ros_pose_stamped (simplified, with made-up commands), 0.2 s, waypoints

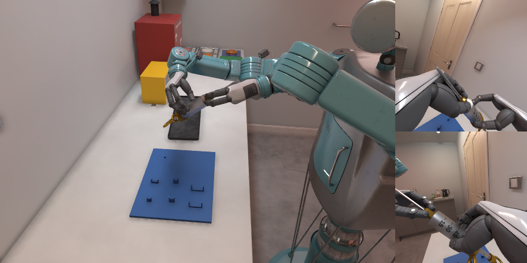R 564 -69 304, -55 58 -60, 59 78 21, 29, tips 15 22 124, 22 66 125, 3 66 125. L 500 -40 359, 81 -41 -41, -48 -88 -7, 8, tips 17 -34 124, 21 -56 125, 4 -57 125. Base. Camera 501 717 728, 4 -84 -54, -100 -5 1
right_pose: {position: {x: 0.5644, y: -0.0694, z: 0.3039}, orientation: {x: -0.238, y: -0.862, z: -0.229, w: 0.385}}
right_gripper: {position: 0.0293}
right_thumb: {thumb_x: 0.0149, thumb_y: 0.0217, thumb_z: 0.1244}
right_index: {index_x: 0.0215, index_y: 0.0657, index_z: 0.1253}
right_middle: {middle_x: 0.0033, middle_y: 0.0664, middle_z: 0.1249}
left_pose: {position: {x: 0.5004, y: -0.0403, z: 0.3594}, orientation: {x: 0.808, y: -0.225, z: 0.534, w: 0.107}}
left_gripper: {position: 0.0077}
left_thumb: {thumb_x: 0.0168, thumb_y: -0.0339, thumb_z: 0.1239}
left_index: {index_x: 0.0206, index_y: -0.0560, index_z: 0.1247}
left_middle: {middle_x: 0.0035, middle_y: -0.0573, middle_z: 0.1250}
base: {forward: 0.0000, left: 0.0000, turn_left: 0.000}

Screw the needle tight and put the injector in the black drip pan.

right_pose: {position: {x: 0.5652, y: -0.0686, z: 0.3047}, orientation: {x: -0.231, y: -0.866, z: -0.197, w: 0.396}}
right_gripper: {position: 0.0143}
right_thumb: {thumb_x: 0.0184, thumb_y: 0.0461, thumb_z: 0.1175}
right_index: {index_x: 0.0208, index_y: 0.0527, index_z: 0.1213}
right_middle: {middle_x: 0.0040, middle_y: 0.0600, middle_z: 0.1231}
left_pose: {position: {x: 0.4997, y: -0.0396, z: 0.3599}, orientation: {x: 0.806, y: -0.227, z: 0.536, w: 0.108}}
left_gripper: {position: 0.0000}
left_thumb: {thumb_x: 0.0143, thumb_y: -0.0542, thumb_z: 0.1162}
left_index: {index_x: 0.0198, index_y: -0.0441, index_z: 0.1199}
left_middle: {middle_x: 0.0047, middle_y: -0.0490, middle_z: 0.1209}
base: {forward: 0.0001, left: 0.0000, turn_left: 0.000}
